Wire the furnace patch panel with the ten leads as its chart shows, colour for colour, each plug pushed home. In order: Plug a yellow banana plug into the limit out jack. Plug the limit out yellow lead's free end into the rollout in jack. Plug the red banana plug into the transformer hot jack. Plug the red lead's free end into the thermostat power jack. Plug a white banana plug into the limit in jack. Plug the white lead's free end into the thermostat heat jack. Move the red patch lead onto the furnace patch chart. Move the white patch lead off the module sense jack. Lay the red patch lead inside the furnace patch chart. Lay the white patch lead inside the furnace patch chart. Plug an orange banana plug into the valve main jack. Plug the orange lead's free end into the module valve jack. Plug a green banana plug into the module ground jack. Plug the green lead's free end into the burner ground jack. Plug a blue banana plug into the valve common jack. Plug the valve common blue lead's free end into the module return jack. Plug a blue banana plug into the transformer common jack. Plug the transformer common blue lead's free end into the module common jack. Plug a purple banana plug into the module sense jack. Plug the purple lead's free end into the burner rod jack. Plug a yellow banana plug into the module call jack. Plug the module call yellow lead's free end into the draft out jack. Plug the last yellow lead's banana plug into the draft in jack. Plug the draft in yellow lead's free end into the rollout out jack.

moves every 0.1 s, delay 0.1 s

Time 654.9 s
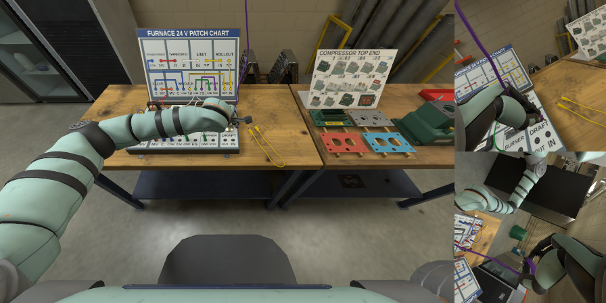C553 R517497347451547573417500444003t515527591i516548592m505538553e601516291 L510597358535592517505516401000t513469604i518462604m505451606e423564309 E500549

hold
hold
hold
hold
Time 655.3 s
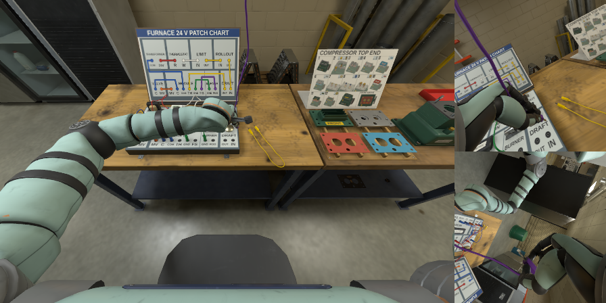C553 R517497347451547573417500444003t515527591i516548592m505538553e601515291 L510597358535592517505516401000t513469604i518462604m505451606e423564309 E500549

hold
hold
hold
hold
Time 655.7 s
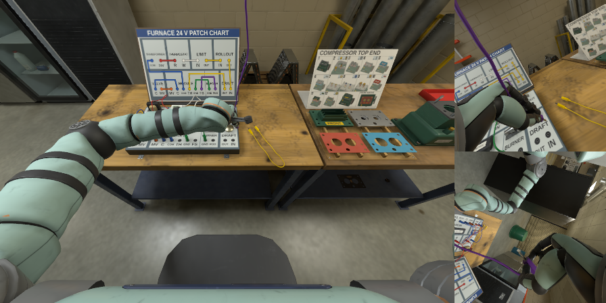C553 R517497347451547573417500444003t515527591i516548592m505538553e601515291 L510598358535592517505516401000t513469604i518462604m505451606e423564309 E500549

hold
hold
hold
R499499499
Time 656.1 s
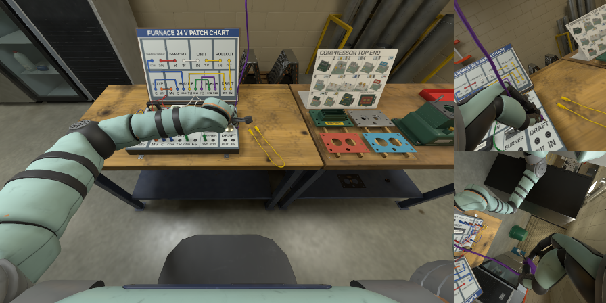C553 R517497347451547573417500444003t515527591i516548592m505538553e601515291 L510597358535592517505516401000t513469604i518462604m505451606e423564309 E500549

R499504499 L495498500
R500511498 L489498500500500501500
R501521498 L481499501499501502500
R501531499 L473499503499501503500
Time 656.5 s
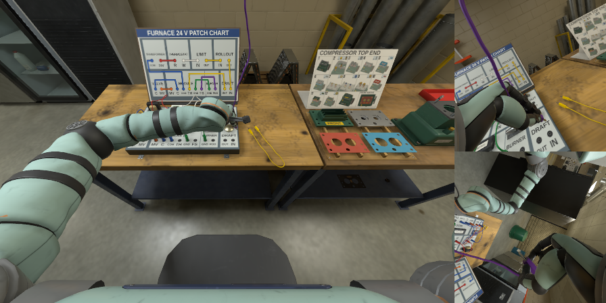C553 R517500347451547573417500444003t515527591i516548592m505538553e602517290 L507597358534592517504516401000t513469604i518462604m505451606e421564308 E500549

R501540499 L466498504498501504500
R501546499e514524496 L461499505498501505500
R501548499e514523496 L460499505498501505500
R502548499e511525496 L460499505498501505500e476488490
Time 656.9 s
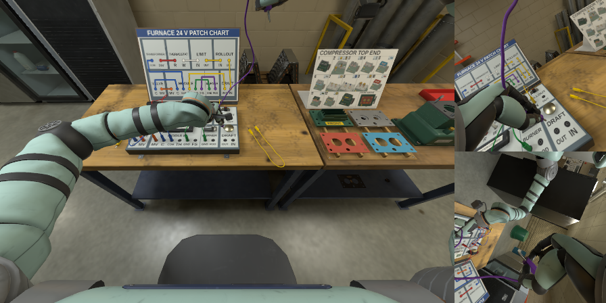C553 R518517347451547573417500445003t515527591i516548592m505538553e608526289 L493597360529595514502514401000t513469604i518462604m505451606e410561305 E500549

R502547499e509527497 L461499505498501505500
R502548499e507525497 L462500505498501505500
R502549499 L464505505499501504500
R502548499 L467509504499500503500
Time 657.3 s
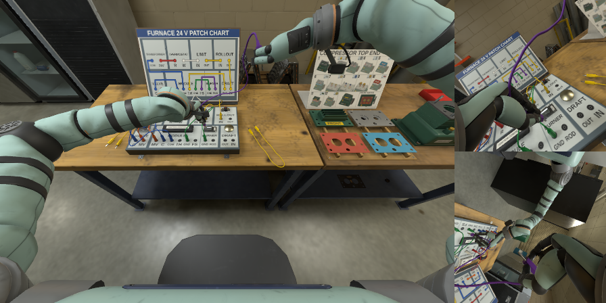C553 R519539347451547573417500444003t515527591i516548592m505538553e613538286 L476598363522597511499512401000t513469604i519462604m505451606e399557300 E500549

R502548499 L472515503499500502500
R502548499 L479519502
R502547499e502525496 L487522501500500501500
R502547499e500526496 L493523500
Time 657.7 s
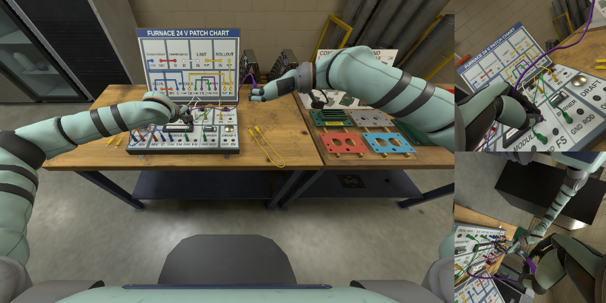C553 R520562347451547573417500444003t515527591i516548592m505538553e615551284 L463605366519598510498510401000t513469604i519462604m505451606e393559295 E500549

R502542499e499526496 L497521499
R503535499e499523495 L499517499
R502525498e498516497 L500512499
R501514498 L501506499
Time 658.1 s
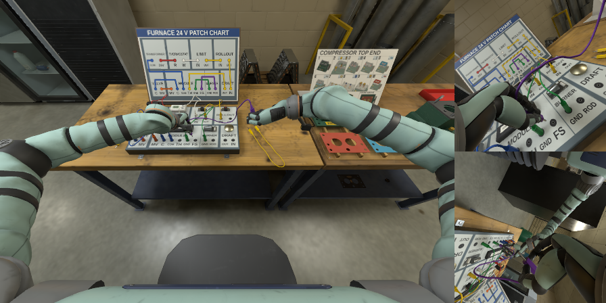C553 R521581347450547573417500444003t515527591i516548592m505538553e615561282 L461615366518598510498510401000t513469604i519462604m505451606e393564294 E500549

R500506499 L500502498
hold
hold
hold
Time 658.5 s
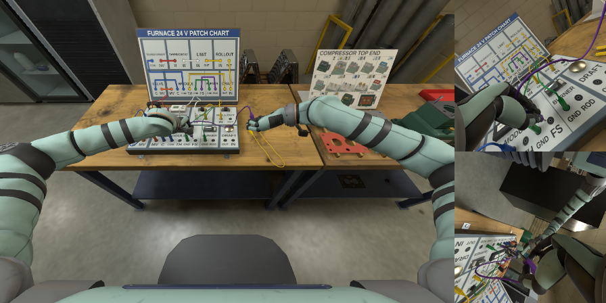C553 R521585347451547573417500444003t515527591i516548592m505538553e615564281 L461617366518598510498510401000t513469604i519462604m505451606e393565294 E500549

Li499503498m499512494
hold
R499498498 Lt502483494i499504498m500510496
hold
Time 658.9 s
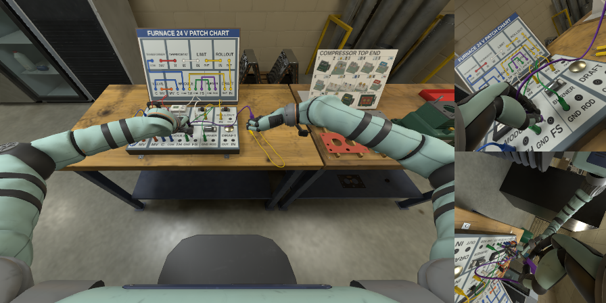C553 R521585347451547573417500444003t515527591i516548592m505538553e615564281 L461617366518598510498510401000t513469604i518462604m504452605e393565294 E500549

hold
hold
hold
hold
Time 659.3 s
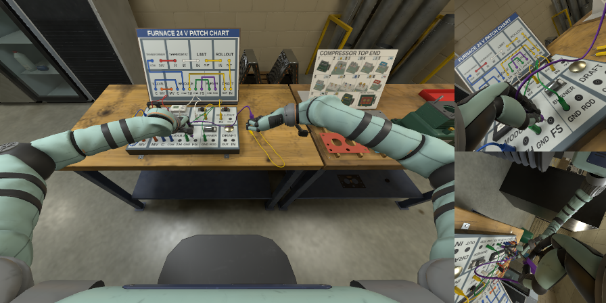C553 R521585347451547573417500444003t515527591i516548592m505538553e615564281 L461617366518598510498510401000t513468605i519462604m505451606e393565294 E500549

L505500500497500505500
L510501502494499510500
L513501502494499512500
L512501502494500511500
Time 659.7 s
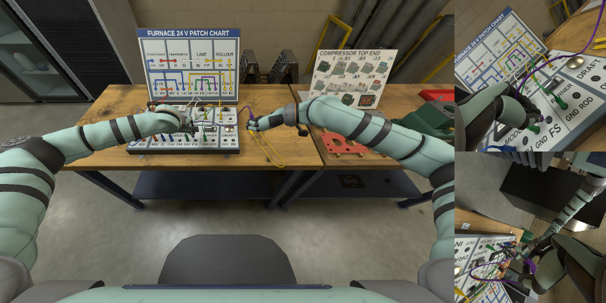C553 R521585347451547573417500444003t515527591i516548592m505538553e615564281 L464618366509600504498505400000t513468605i519462604m505451606e398564297 E500549

L506503502496500507500
L499505503
L497506503
L497505502
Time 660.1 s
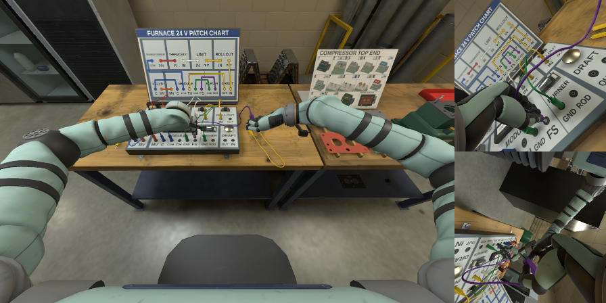C553 R521585347451547573417500444003t515527591i516548592m505538553e615564281 L465621368500600500498500400000t513468605i519462604m505451606e404564302 E500549

L497504501
R500498499 L498503501
L500504500t502482493i499504498
L500505499
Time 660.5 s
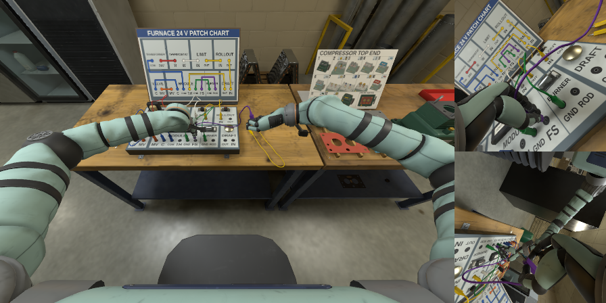C553 R521585347451547573417500444003t515527591i516548592m505538553e615564281 L465623369500600500498500400000t513468605i519462604m505451606e404565301 E500549

hold
hold
L500500498
hold
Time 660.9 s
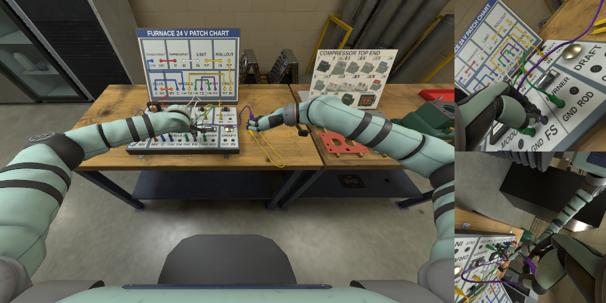C553 R521585347451547573417500444003t515527591i516548592m505538553e615564281 L465624369500600500498500400000t513468604i519463604m505451606e405566302 E500549

hold
L500503498
L500506498
L499508498
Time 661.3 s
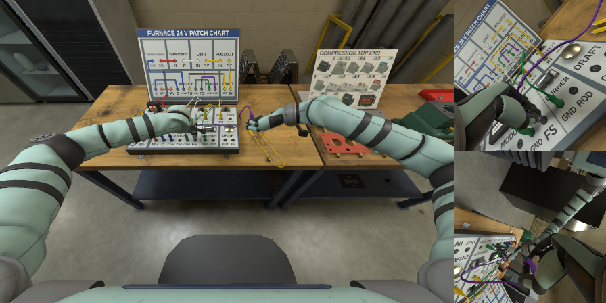C553 R521585347451547573417500444003t515527591i516548592m505538553e615564282 L465625369500600500498500400000t513468604i519463604m505451606e405566302 E500549

L499508499
L500509499
L500511498
L499510498
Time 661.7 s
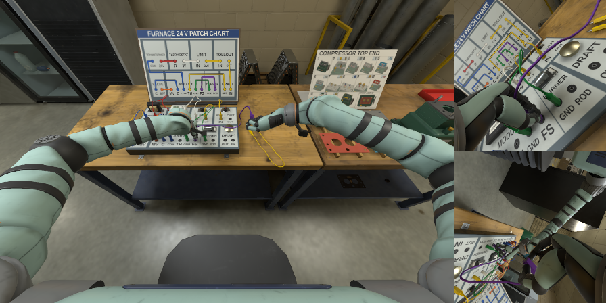C553 R521585348451547573417500444003t515527591i516548592m505538553e615564282 L465627369500600501498501400000t513468604i519463604m505451606e405568302 E500549

hold
L499505499
hold
L499503499
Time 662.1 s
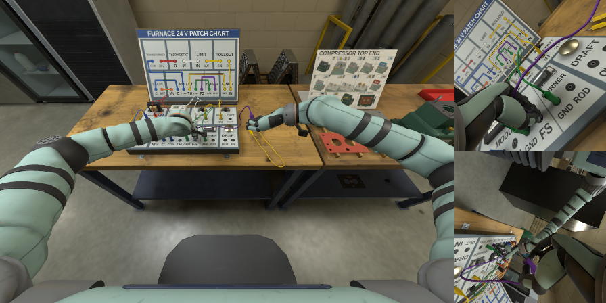C553 R521585348451547573417500444003t515527591i516548592m505538553e615564282 L465628369500600501498501400000t513468604i519463604m505451606e406569302 E500549

L499501499t501486495i499502499m500508497
L499501499t500495499i500501500m500503499
Lt500501500i500499500m500499500
Lt500501500i500498501
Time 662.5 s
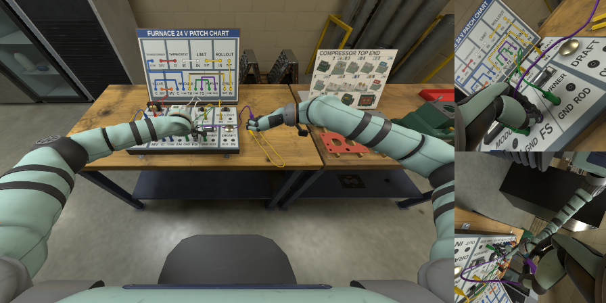C553 R521585347451547573417500444003t515527591i516548592m505538553e615564282 L465628369500600500498500400000t512470605i519463604m505450606e405568301 E500549

Lt500501500m500498500
Lt501501500i501496501m500498500
Lt501505499i501491501m500495499
Lt501510499i501479500m500489499
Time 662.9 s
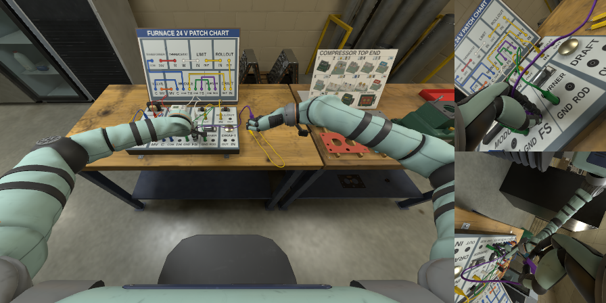C553 R521585347451547573417500444003t515527591i516548592m505538553e615564281 L465629369500600500498500400004t512471605i519461604m505448606e405569301 E500549

Lt500514500i501470498m500486499
Lt500510500i500471496m500491500
Li500489500m500497500
Li500501502m500501500
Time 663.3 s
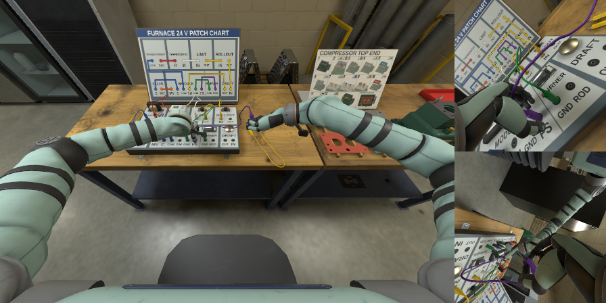C553 R521585347451547573417500444003t515527591i516548592m505538553e615564281 L465629369500600500498500400038t513484605i520432603m505435605e405569301 E500549

hold
hold
hold
L500494499i500501500
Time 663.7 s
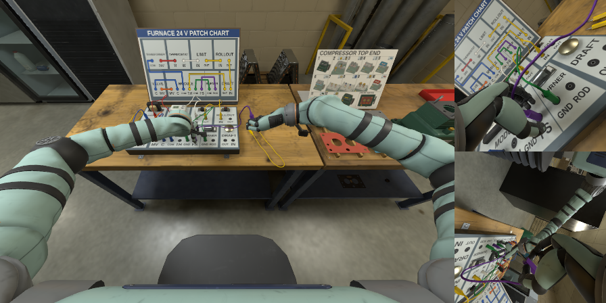C553 R521585347451547573417500444003t515527591i516548592m505538553e615564281 L465629369500600500498500400036t513485604i520436605m505436605e405569301 E500549

L500489499
L500480498500500499500
L502472498t500503500i500497500m500497500e496483503
L504465498500502498500
